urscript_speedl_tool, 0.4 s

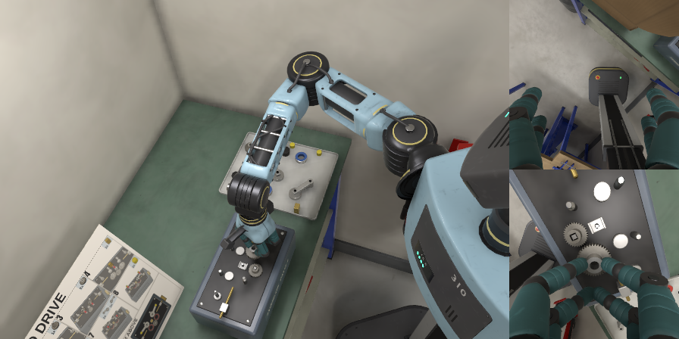R -86 962 461, 0 100 -1, -70 0 71, 12, tips 19 -14 130, 19 15 131, -19 5 128, -19 -6 128. L 28 761 54, 0 100 0, -26 0 97, 112, tips 19 66 131, 19 -66 131, -19 -66 131, -19 66 131. Base. Camera 1978, -8 82 57, 100 10 0

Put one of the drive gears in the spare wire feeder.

speedl(in_tool([0.001, 0.000, 0.020, 0.00, 0.00, 0.00]), a=5) # right
rq_move(254) # right
set_thumb([0.000, 0.000, 0.000]) # right
set_index([0.000, 0.000, 0.000]) # right
set_middle([0.000, 0.000, 0.000]) # right
set_ring([0.000, 0.000, 0.000]) # right
speedl(in_tool([0.000, 0.000, 0.000, 0.00, 0.00, 0.00]), a=5) # left
rq_move(0) # left
set_thumb([0.000, 0.000, 0.000]) # left
set_index([0.000, 0.000, 0.000]) # left
set_middle([0.000, 0.000, 0.000]) # left
set_ring([0.000, 0.000, 0.000]) # left
set_base([0.000, 0.000, 0.000])
